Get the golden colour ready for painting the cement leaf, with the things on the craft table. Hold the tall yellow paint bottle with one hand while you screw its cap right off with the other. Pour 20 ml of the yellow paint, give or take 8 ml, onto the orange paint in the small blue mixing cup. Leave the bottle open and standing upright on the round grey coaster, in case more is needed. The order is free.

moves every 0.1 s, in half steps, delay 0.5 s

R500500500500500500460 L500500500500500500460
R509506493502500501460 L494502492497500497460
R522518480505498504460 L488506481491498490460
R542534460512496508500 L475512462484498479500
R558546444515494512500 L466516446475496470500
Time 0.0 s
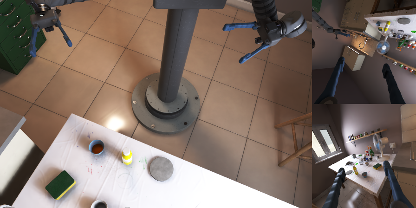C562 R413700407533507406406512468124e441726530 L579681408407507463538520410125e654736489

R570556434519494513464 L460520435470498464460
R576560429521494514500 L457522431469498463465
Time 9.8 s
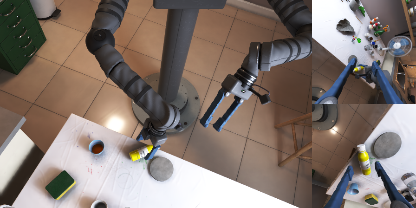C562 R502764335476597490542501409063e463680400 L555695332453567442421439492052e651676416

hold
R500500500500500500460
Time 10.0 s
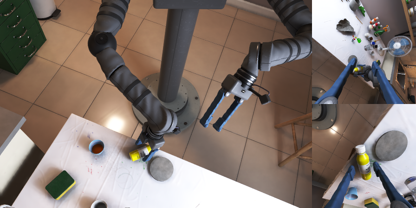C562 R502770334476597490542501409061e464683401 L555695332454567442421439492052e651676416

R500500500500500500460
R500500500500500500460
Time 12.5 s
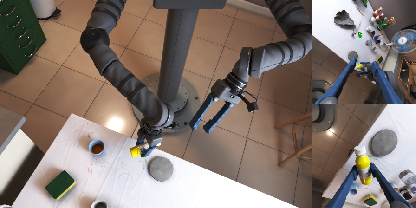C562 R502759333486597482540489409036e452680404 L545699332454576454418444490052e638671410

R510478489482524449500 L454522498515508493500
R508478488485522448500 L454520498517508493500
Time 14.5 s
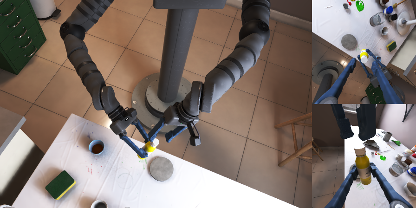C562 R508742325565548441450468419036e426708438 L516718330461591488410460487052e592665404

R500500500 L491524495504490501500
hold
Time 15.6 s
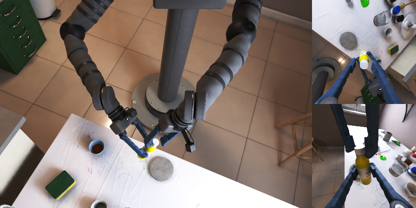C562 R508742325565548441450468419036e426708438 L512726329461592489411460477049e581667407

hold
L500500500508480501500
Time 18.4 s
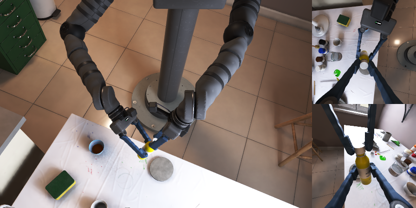C562 R508742325564548440449468420036e426708438 L512726329462592489522521595025e580670407

L504492501533422510500
L502494501519454507500
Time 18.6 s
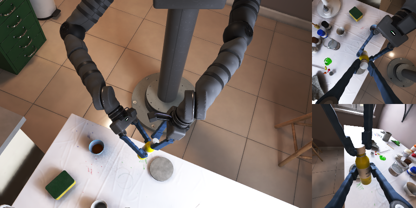C562 R507742325564548440449468420036e426708438 L512726329461592489484505599025e580670407

hold
hold
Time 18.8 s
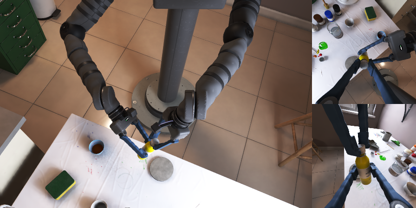C562 R508742325564548440449468420036e426708438 L512725329462592489449489585025e580670407

hold
hold
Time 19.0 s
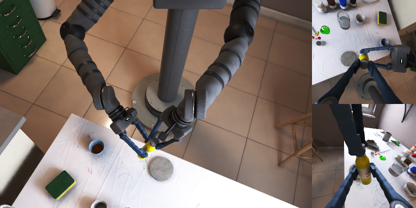C562 R508742325564548440449468420036e426708438 L512725329462592489429478567025e581669407

L506486502
L515474501
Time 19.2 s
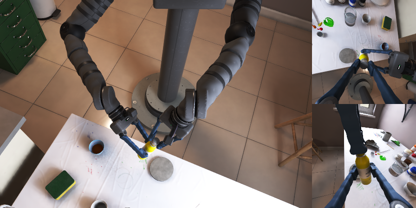C562 R508742325564548440449468420036e426708438 L513724329462592489424475559025e582670407

L533472497496500499500
L553486489491500495500
L576516476484502490500
R496500501 L593544465479502486500
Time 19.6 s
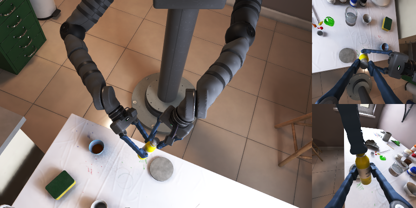C562 R508742325564548440449468420036e426708438 L513724329461592489424475559025e582670407

R480498501499500504500 L600564457476502485500
R461494503497500509500 L598574457476502485500
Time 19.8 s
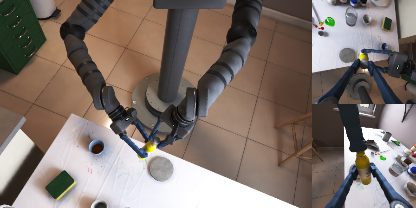C562 R508742325564548440449468420036e426708438 L514722329462592489423475559025e586670406

R433490504495500515500 L586586463479502488500
R409490506493500519500 L568598469486502491500
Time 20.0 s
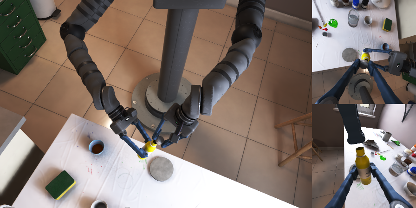C562 R508742325564548440449468420036e426708438 L519721328463592485423479560025e593672405

R396492505492500523500 L552614478
R394498507492502523500 L542620483
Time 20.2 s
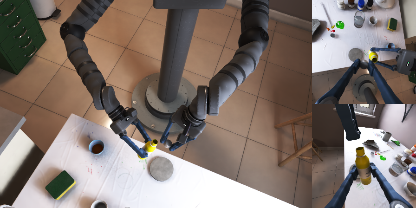C562 R507742325564548440449468420036e426708438 L528725324467592479423486562025e600676405

R394504507492502523500 L534622487
R393514509492502523500 L527614489
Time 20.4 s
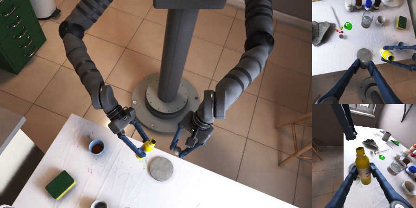C562 R503742326563549440451465420036e423706440 L537732320471592473423495563025e605681406

R391522508491502524500 L516596491
R394532507491502524500 L510574495
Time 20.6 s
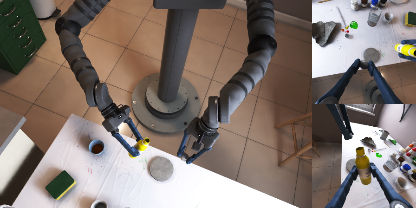C562 R495741326559552438453460421036e419702442 L543741318473591469423499564025e607686407

R394542507491502524500 L503552499
R392548506492502523500 L502536501498498499527
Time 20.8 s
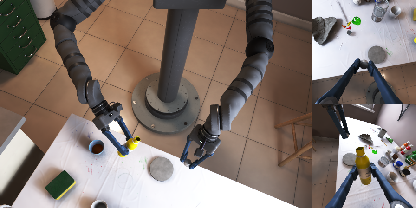C562 R485741327555554437455455423036e415699445 L546752316474591469423499564025e605690409

R391556508492502523500 L498520499
R395558507492504523500
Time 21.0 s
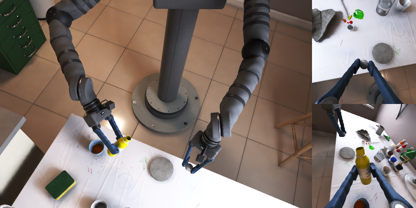C562 R475742328551556435459450424036e412697449 L549763315473591470423499564025e602693410

R411554506493504521500
R433542504494502517500
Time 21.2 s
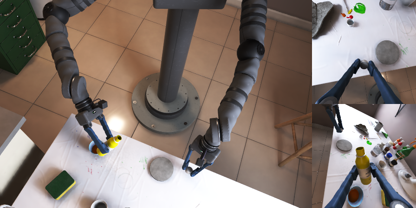C562 R466745328546558433462445426036e409695451 L550769315474591469423499564025e599694411

R461524501 L502500501
R483512500
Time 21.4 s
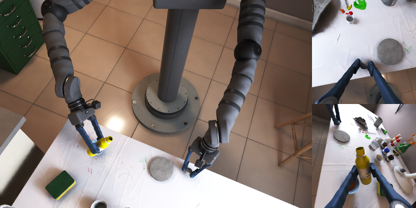C562 R456750329542559431466440427036e408694454 L549772315474591469423500564025e598695411

hold
hold
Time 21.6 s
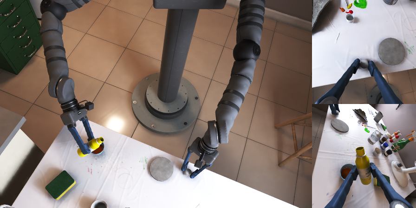C562 R447755330537561429470436429036e407695456 L549772315474591468423500563050e597695411

hold
hold
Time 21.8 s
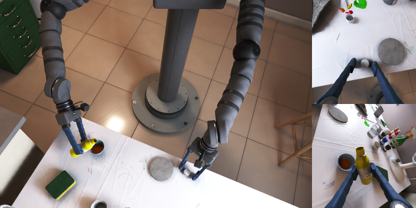C562 R441759330534561428473433431036e408695456 L549772315474591468423500563052e597695411

hold
hold
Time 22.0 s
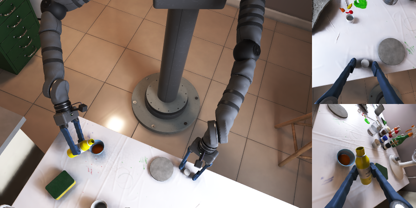C562 R440760330533561428473433431036e408695456 L550772315474591468423500563052e598695411

hold
hold
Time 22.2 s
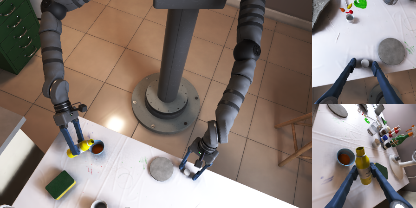C562 R440760330533561428473433431036e408695456 L550772315474591468423500563053e598695411

hold
hold
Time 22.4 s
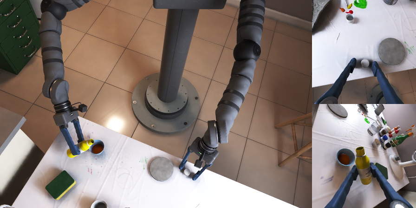C562 R440760330533561428473433431036e408695456 L550772315474591468423500563053e598695411

hold
hold
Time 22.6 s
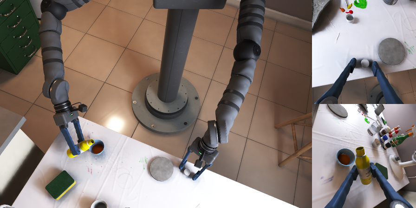C562 R440760330533561428473433431036e408695456 L550772315474591468423500563053e598695411

hold
hold
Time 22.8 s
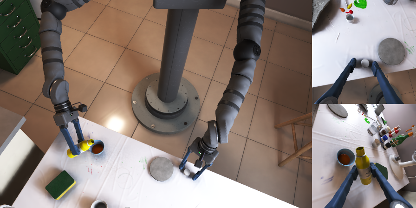C562 R440760330533561428473433431036e408695456 L550772315474591468423500563053e598695411

hold
hold
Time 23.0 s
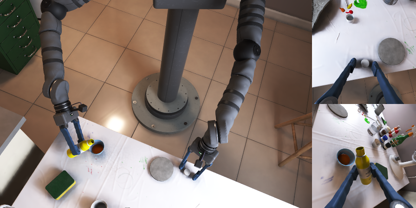C562 R440760330533561428473433431036e408695456 L550772315474591468423500563053e598695411

hold
hold
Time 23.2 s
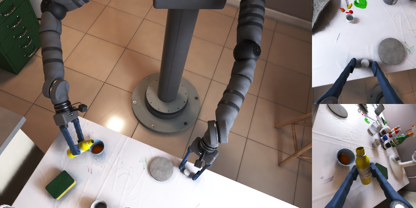C562 R440760330533561428473433431036e408695456 L550772315474591468423500563053e598695411

hold
hold
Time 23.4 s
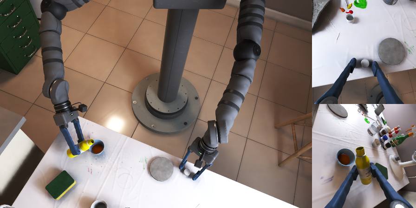C562 R440760330533561428473433431036e408695456 L550772315474591468423500563053e598695411

hold
hold
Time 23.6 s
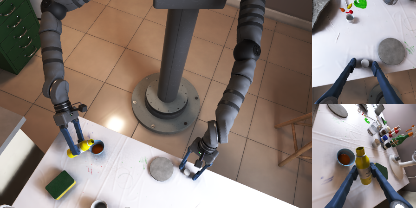C562 R440760330533561428473433431036e408695456 L550772315474591468423500563053e598695411

hold
hold
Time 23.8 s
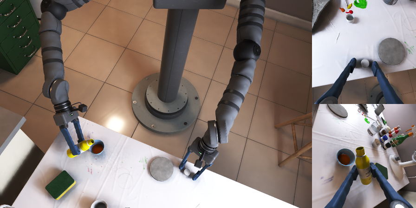C562 R440760330533561428473433431036e408695456 L550772315474591468423500563053e598695411

hold
hold
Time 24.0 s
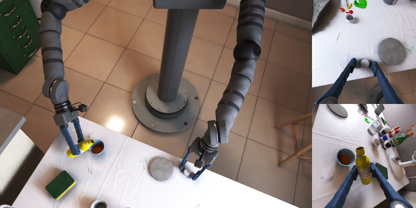C562 R440760330533561428473433431036e408695456 L550772315474591468423500563053e598695411

hold
R500500500499500502500 L500498500
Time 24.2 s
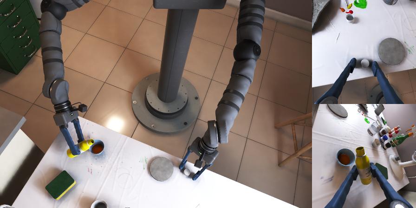C562 R440760330533561428473433431036e408695456 L550772315474591468423500563053e598695411

R497500497495494513500 L501480498497502503500
R494502492491490524500 L504456499494502506500
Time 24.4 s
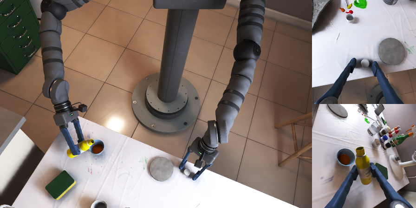C562 R440760330533561428473433431036e408695456 L550772315474591468423500563053e598695411

R493502489489486532500 L518432509488500510500
R495504490488486534500 L533416520485500514500
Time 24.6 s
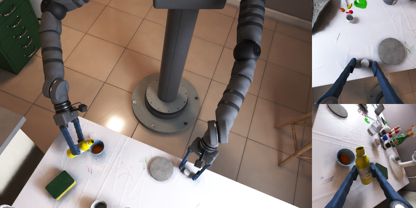C562 R440760330533561428473433431036e408695456 L550772315474591468423500563053e598695411

R498504489487486536500 L550410533483500517500
R498502489485486537500 L561408539481502519500
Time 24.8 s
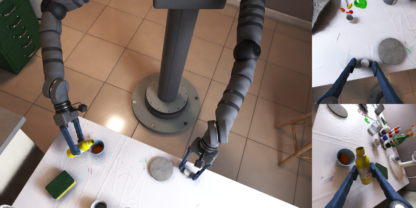C562 R440760330533561428474433431036e408695456 L549772315474591468423500563052e599695411

R500500489485486537500 L567408543481502519500
R500496489483486534500 L570408542481502519500
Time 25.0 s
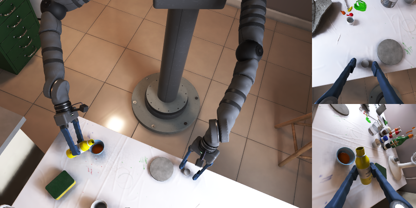C562 R439760329530562427482429432036e408695455 L550767315472590466423500564052e607697411

R501494492483490534500 L570408542481502519500
R501496496484494533500 L570412542483502519500
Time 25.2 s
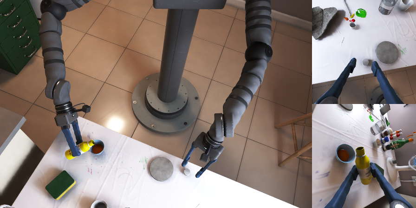C562 R439760328527562426493425434036e408695455 L553760317468587461423500563052e621700414

R501496498487496523500 L559424536483502517500
L548440528486502514500
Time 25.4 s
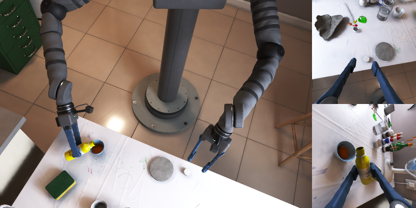C562 R439761327523562425505422438036e408695454 L559751320464582456423500564052e633702419

L526464516
hold
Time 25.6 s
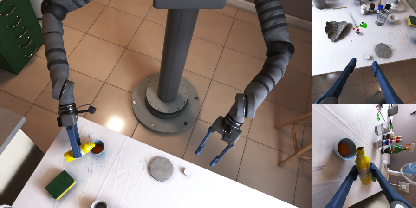C562 R439760326520560423517420442036e408696455 L565743324459577451423500564052e644703424

L502494501
hold
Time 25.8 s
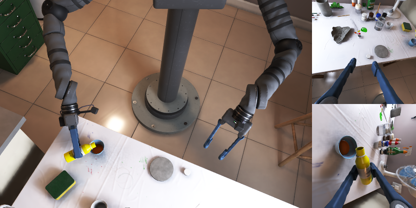C562 R439760326515558420526420446036e409698456 L571735328455572447423499564052e652704429

hold
hold
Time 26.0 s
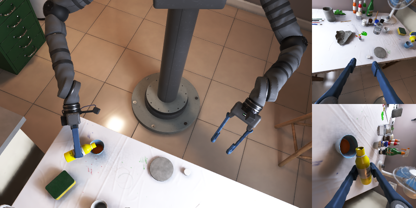C562 R439760326514557419528419448036e409698456 L575730330452568444423499564052e656704433

R500498500
hold
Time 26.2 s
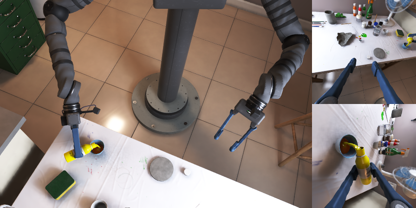C562 R439760326514557419528419448036e409698456 L576729331451567444424499565052e656704433

hold
hold
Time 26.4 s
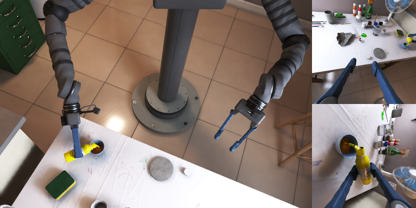C562 R439760326514557419528419448036e409698456 L576729331451567444424498565052e656704433

hold
hold
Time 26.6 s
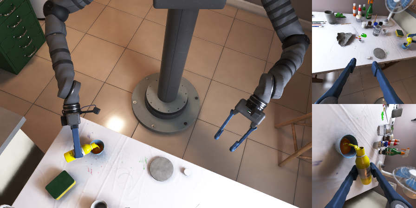C562 R439760326514557419528419448036e409698456 L576729331451567444424498565052e656704433

hold
hold
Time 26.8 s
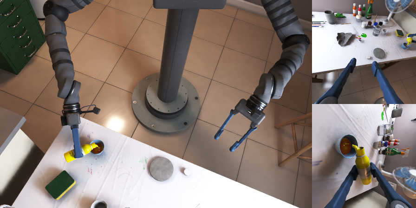C562 R439760326514557419528419448036e409698456 L576729331451567444424498565052e656704433

hold
hold
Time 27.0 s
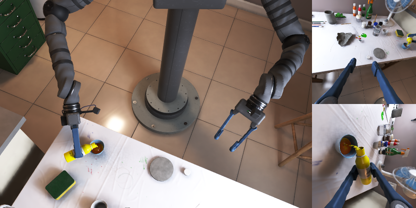C562 R439760326514557419528419448036e409698456 L576729331451567444424498565052e656704433

hold
hold
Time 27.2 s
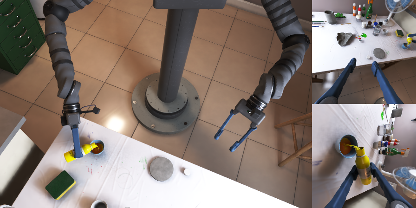C562 R439760326514557419528419448036e409698456 L576729331451567444424498565052e656704433

hold
R501504503507502487500
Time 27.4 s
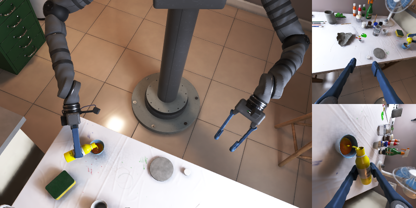C562 R439760326514557419528419448036e409698456 L576729331451567444424498565052e656704433

R501506504513504475500
R498504506517508466500
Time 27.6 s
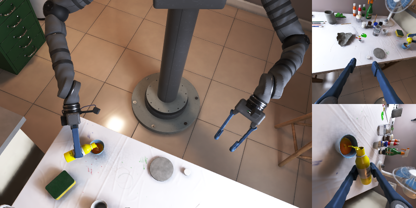C562 R439760326514557419528419448036e409698456 L576729331451567444424498565052e656704433

R497504508517512464500
R499500510518514462500
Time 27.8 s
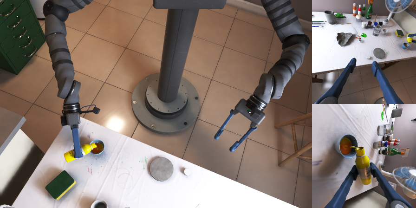C562 R439760326514557419528419448036e409698456 L576729331451567444424498565052e656704433

R500498511518516462500
R504496512516516461500
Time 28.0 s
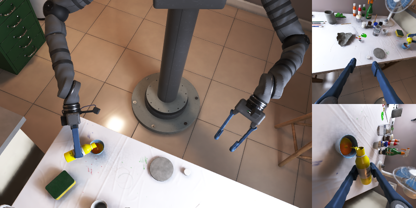C562 R439760326516558420525419446036e409697455 L576729331451567444424498565052e656704433

R513492511514516460500
R544480503512512462500
